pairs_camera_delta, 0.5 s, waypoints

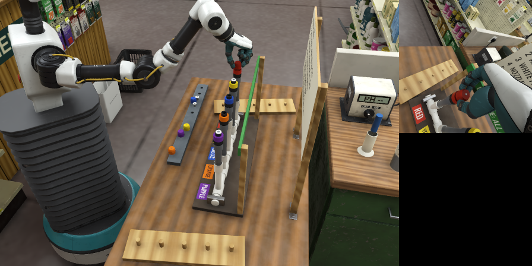R 134 -245 1212, 4 75 66, 90 -31 30, 18, tips 14 29 124, 24 61 125, 6 63 125, -10 42 56, -22 42 51. Base. Camera 906, -3 -76 -65

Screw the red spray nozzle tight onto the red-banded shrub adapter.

position x=+1 y=+0 z=-1 rotation rx=+0.0 ry=-0.1 rz=+0.3 grip=-15 thumb thumb_x=+2 thumb_y=+11 thumb_z=-3 index index_x=-1 index_y=-6 index_z=-2 middle middle_x=+0 middle_y=-5 middle_z=-2 ring ring_x=+0 ring_y=+0 ring_z=+1 little little_x=+1 little_y=-1 little_z=+1 | base forward=+0 left=+0 turn_left=+0.0
